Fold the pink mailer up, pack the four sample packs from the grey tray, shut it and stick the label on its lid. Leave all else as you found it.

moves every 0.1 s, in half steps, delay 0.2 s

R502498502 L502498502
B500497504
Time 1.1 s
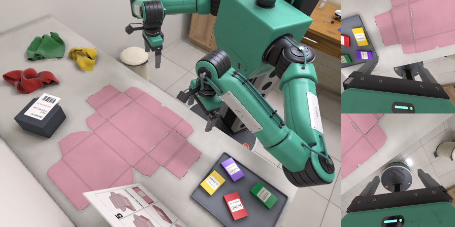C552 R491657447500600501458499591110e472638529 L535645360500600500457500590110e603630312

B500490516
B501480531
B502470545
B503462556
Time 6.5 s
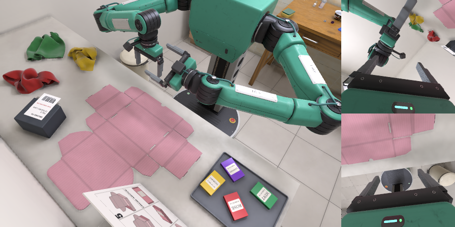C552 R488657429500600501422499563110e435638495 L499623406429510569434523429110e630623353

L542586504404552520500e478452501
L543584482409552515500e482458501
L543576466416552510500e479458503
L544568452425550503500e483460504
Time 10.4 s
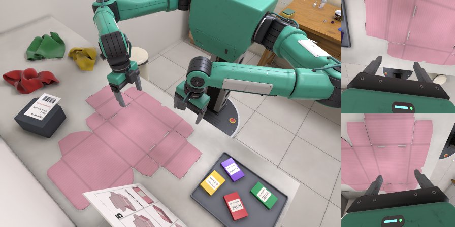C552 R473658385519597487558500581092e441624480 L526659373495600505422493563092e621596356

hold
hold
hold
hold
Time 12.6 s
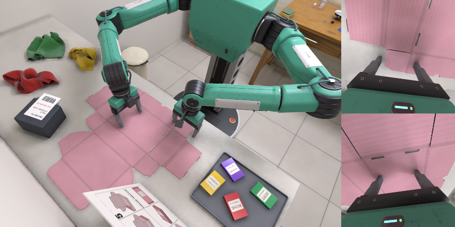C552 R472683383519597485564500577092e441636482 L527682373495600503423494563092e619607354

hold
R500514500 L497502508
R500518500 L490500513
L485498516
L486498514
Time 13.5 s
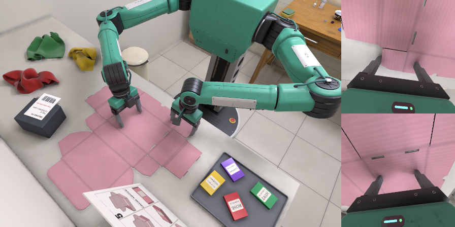C552 R472683383519597485564499577092e441636481 L525681375496600504422494563093e616606355

L482458513e489478504
L482464513
R502518500498502500500 L500492502
L521520483
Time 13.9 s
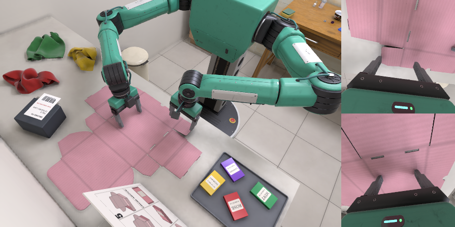C552 R472683383519597485564500577092e441636481 L522673377495600504422494563092e614602356

L523538483
L511542494
L495522503500500502500
L486498510501500504500
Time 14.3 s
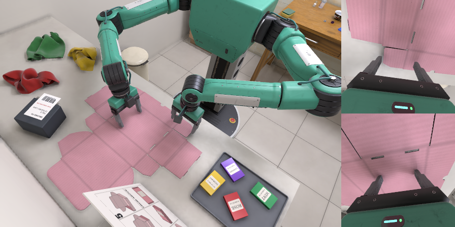C552 R472683383519597485564500577092e441636482 L525680374495600505423493563092e618606355

L484476514505500505500
L481460517507502507500
L472454522507502509500
L466456527507500509500e485484504
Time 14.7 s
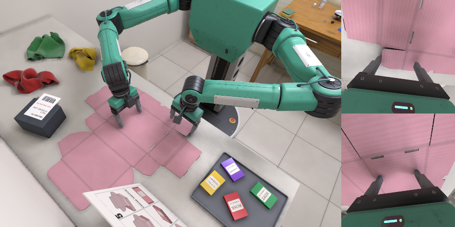C552 R472683383519597485564500577092e441636482 L524676376492599507423490563094e618605355

L459464532508500511500
L465472529507500509500
L470478526505500507500
R502518500 L468486526505500507500
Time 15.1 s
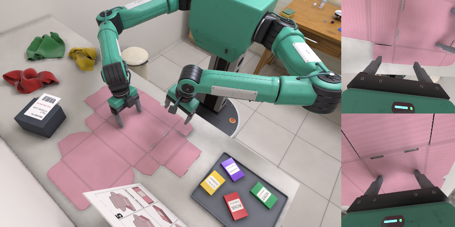C552 R472683383519597485564500577092e441636482 L516669382486598511424482562092e614603355

L461496531508500511500
L459504534514500516500
L463516531515500518500
L470526524512500516500e492532497
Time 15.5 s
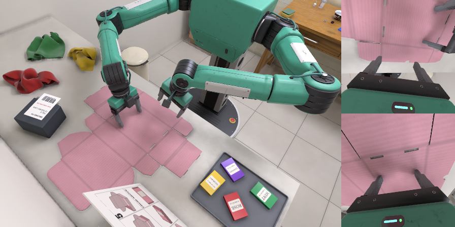C552 R472683383519597485564500577092e441636482 L508667388478596518425472560092e610605356

L479532517507500509500e490524499
L486534512e486520500
L493524507e488516500
L500504500e494502501
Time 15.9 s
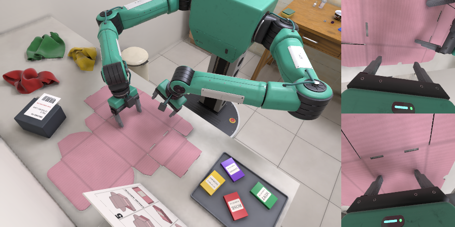C552 R472683383519597485564500577092e441636482 L503674393471593523428463559092e608611355

L516468486495500495500
L534436473490500488500
L544424464486500484500
L543428458487500482500
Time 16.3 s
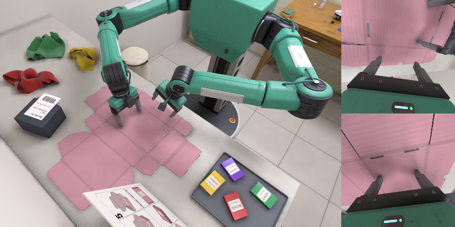C552 R472683383519597485564500577092e441636482 L506668390475595520426468560092e610606355

L537452439490500484500
L534478420492500489500e522484501
L532496410493500493500e522496499
L528502407495500493500e521506497
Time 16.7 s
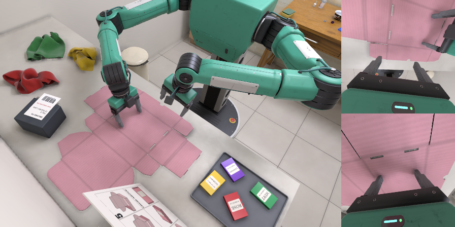C552 R472683383519597485564500577092e441636481 L515658377486598512424481562092e615599356

L528506409495500493500e517510496
L528506409495500493500e512506498
L528506409495500493500e508504499
L525506411495500493500
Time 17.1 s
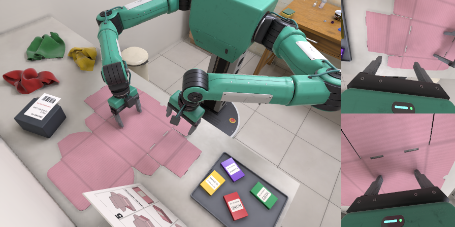C552 R472683383519597485564500577092e441636482 L521659356490599508423487563092e619600356

L521504426495500495500
L516504444494500497500
L511502469496500497500
hold
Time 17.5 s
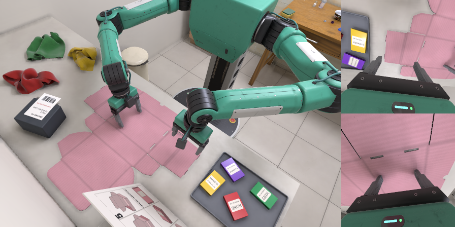C552 R472683383519597485564500577092e441636482 L526660339494600505423492563092e620601355

hold
hold
hold
L500500500
L498500500
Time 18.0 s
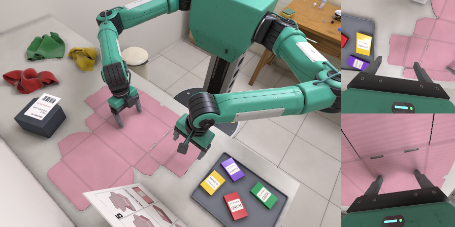C552 R472683383519597485564500577092e441636482 L526660338495600504423493563092e620601355

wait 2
L500500500
hold
L501500508
L500500553
L502500597
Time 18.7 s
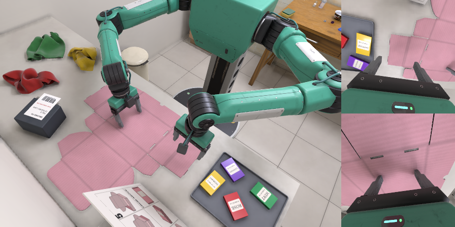C552 R472683383519597485564500577092e441636482 L526660338495600504423493563092e620601355

L505498618e508484503
L505498618
L503498602
L502500579
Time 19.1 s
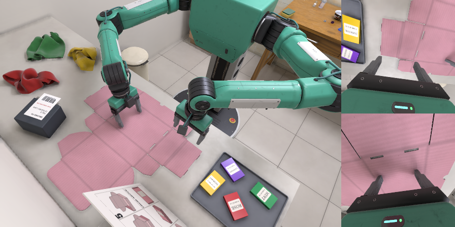C552 R472683383519597485564500577092e441636481 L527660359494600504423493563092e623599356

L500500542
L500500512
hold
hold
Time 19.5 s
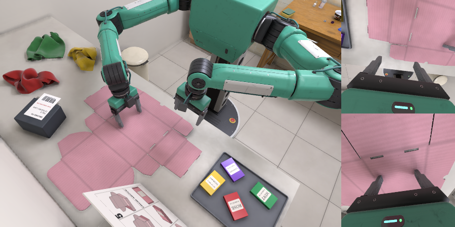C552 R472683383519597485564500577092e441636481 L527660373494600504423493563092e622598356

L497532504
L497564506500498500500
L497578506e487530494
L497572506500498500500e486524496
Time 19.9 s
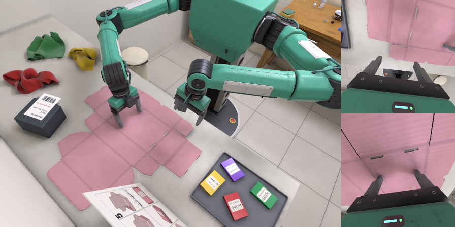C552 R472683383519597485564500577092e441636481 L527665373495600504422493563092e621601355

L497556506
L497538504
L498528502
L500522500
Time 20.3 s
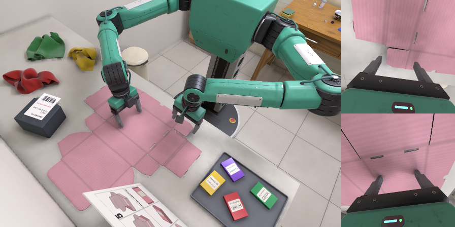C552 R472683383519597485564500577092e441636482 L526679374495600504422493562092e619606355

L502512500
hold
hold
R502520500 L495504503
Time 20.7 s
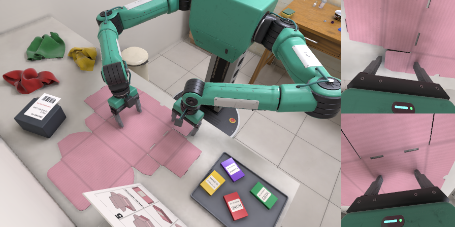C552 R472683383519597485564500577092e441636481 L526682374495600504422494562092e618607354

R502522500 L491502509
L486500512
L484500514
L489494508
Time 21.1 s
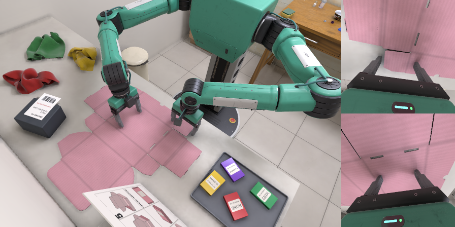C552 R472683383519597485564500577092e441636482 L525682375495600503422494562092e616607355

L493486507502500502500
L491474509
L488464510
L484460514
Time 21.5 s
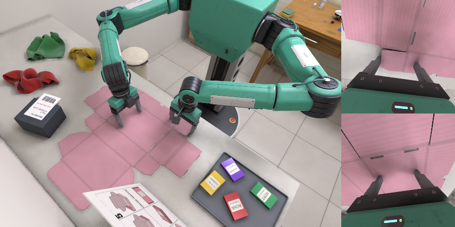C552 R472683383519597485564500577092e441636482 L524680376495600504421494561093e615606355

L484466514
L500492500
L518522485
L520538485e521516495
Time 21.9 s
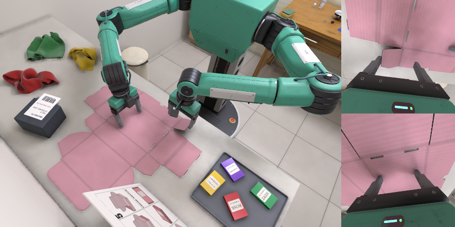C552 R472683383519597485564500577092e441636481 L521673378495600504421494562092e614604355

L511540494
R502522500 L495524503502500502500
L486500510
L484474512503500505500
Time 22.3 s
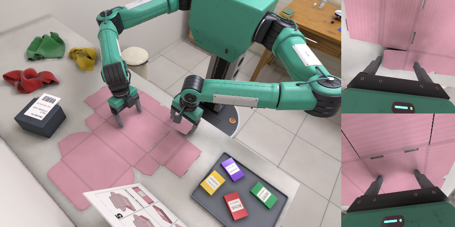C552 R472683383519597485564500577092e441636482 L525681375494600504422493562092e617607355

L482460515505500507500
L475458519507500509500
L470460524507500509500
L468464526507500509500
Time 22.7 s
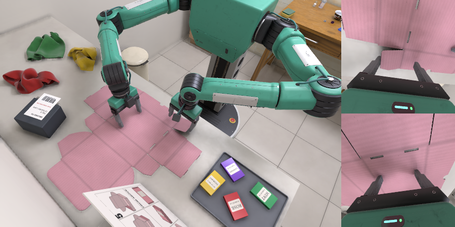C552 R472683383519597485564500577092e441636481 L522675378491599507422488561093e616605355

L466470527505500507500
L466480525505500507500e475492504
L466486525505500507500
L461494529508500511500
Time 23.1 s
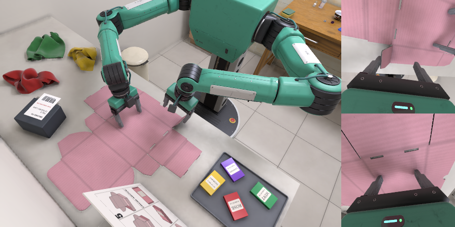C552 R472683383519597485564500577092e441636481 L514668383485598511423481561092e612603356

L457504534512500516500
L461518531513500518500
L470528524514500516500
L479534517509500509500
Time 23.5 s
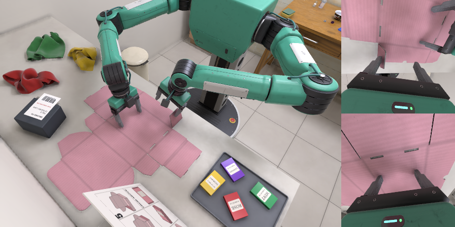C552 R472683383519597485564500577092e441636481 L506668390476595518425470559092e608607355

L486534512
L493524507500500502500
L500506500498500500500
L516470486495500493500
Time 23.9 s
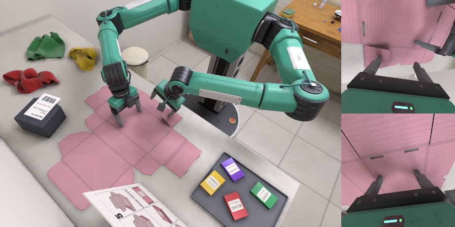C552 R472683383519597485564500577092e441636481 L502675393471593523427463557092e606613355

L534438473490500486500e514448504
L542422464486500484500e517436507
L543428458488500484500
L539452439490500486500
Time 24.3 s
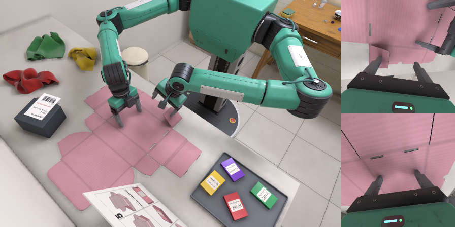C552 R472683383519597485564500577092e441636481 L506666389477596518425471559092e609603356

L536480422494500489500
L531498412495500491500
L530504409495500493500e523504497
L530506409495500493500e518500499
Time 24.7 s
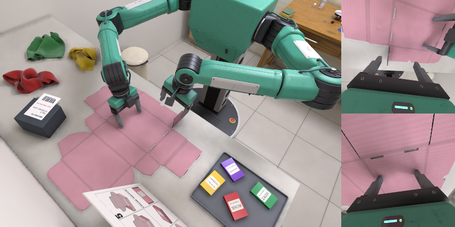C552 R472683383519597485564500577092e441636481 L515658375486598511423482561092e616600356

L530506409495500493500
L528506409493500493500
L527506411493500493500
L523504427495500495500
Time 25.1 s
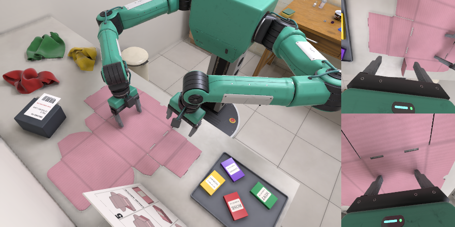C552 R472683383519597485564500577092e441636482 L521659354491599508422488561092e620601355

L519504442497500495500
L511502469
L503500492
hold
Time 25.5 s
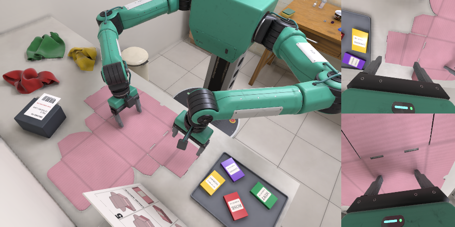C552 R472683383519597485564500577092e441636482 L526660339495600505422493562092e620602355

hold
L498532502
L498566502e492522497
L498578502
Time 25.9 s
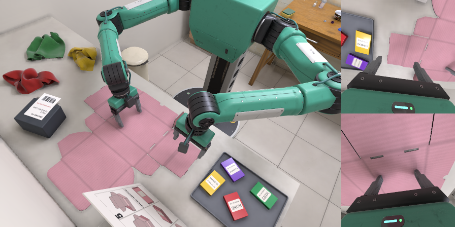C552 R472683383519597485564500577092e441636481 L526661339494600504422493562092e620604355

L498572502
L495558503
L493542505
L493526507
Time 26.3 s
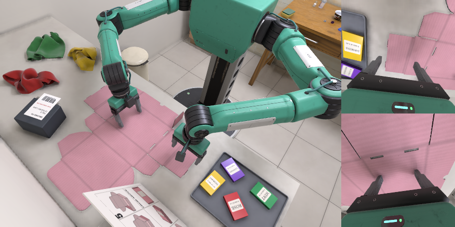C552 R472683383519597485564500577092e441636482 L526677340495600505422493562092e619610354

L491514507
L488506510
L486502512
L489496508
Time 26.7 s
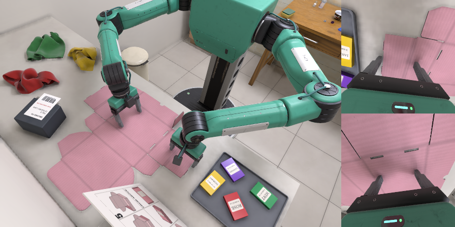C552 R472683383519597485564500577092e441636481 L524682341495600504421493562092e617611354

L491488509
L488474510
L486464512
L482460515
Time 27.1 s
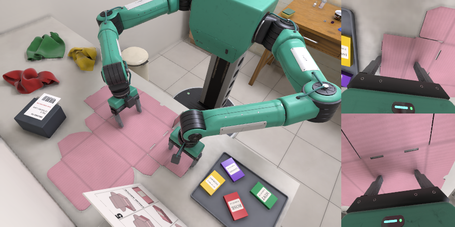C552 R472683383519597485564500577092e441636481 L523681341496600504421494561094e616610354

L477460519
L470462524
L472472522
L500512500
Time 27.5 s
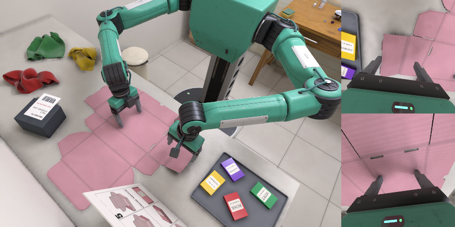C552 R472683383519597485564500577092e441636481 L521672343496600503421495561094e614606355

L534546473e531520494
L536556475
L516546490500500502500
L495524503500500502500
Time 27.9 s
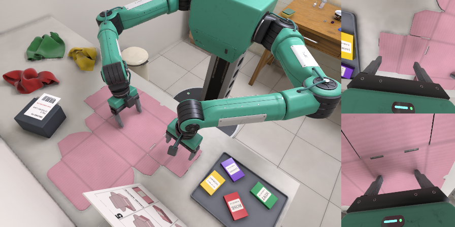C552 R472683383519597485564500577092e441636482 L523677341495600504421493562092e617609354

L484498510502500502500
L482474513505500505500
L477458519507500509500
L468454526506500511500
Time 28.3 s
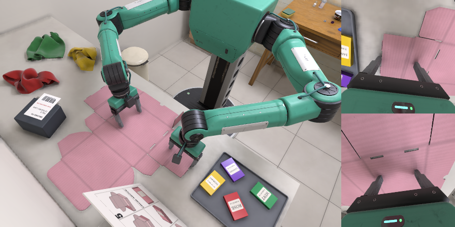C552 R472683383519597485564500577092e441636482 L523680341494600505421492561094e618610354

L463458529507500509500
L468462524507500507500
L468470524507500507500
L468478528505500507500
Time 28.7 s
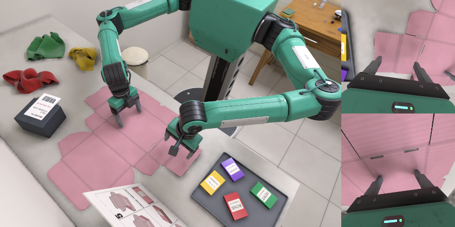C552 R472683383519597485564500577092e441636481 L517671346488599509422485561092e615608354

L472492524e479496503
L486522510497500495500e473496504
L503552496490500486500e471504504
L507562493488500486500
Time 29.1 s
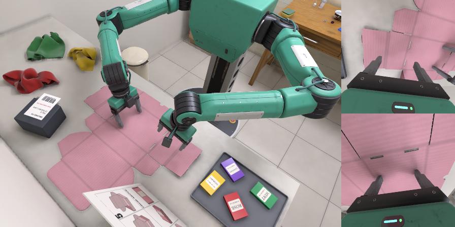C552 R472683383519597485564500577092e441636481 L511668351485598512423481560092e611607355

L505558497492500489500
L500540502495500493500
L493520505
L488508510
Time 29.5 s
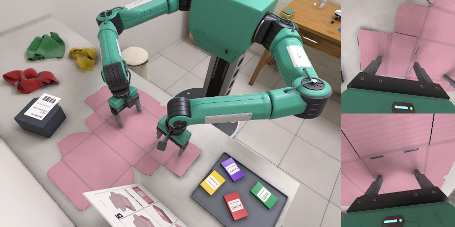C552 R472683383519597485564500577092e441636482 L512681350494600505421493561092e606610356

L484504514
L486496512
L491484507
L495470503503500505500
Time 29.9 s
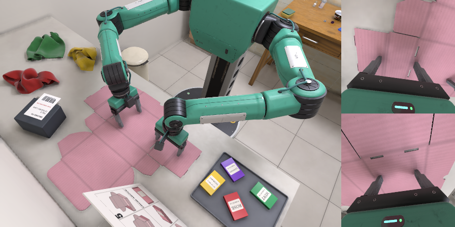C552 R472683383519597485564500577092e441636481 L510682352495600503421494561092e604610356

L495460505503500505500
L491454507507500509500
L486450512514500516500
L482448515521500525500
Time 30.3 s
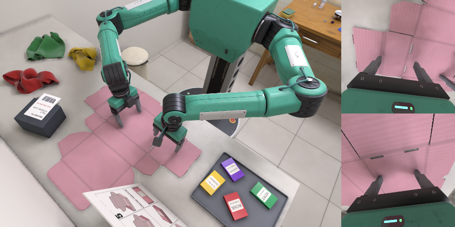C552 R472683383519597485564500577092e441636481 L508675353492600506422490561092e605608356

L477446517526500532500
L473450520529500539500
L475452521527500534500e529524494
L502452498507500507500e506482501
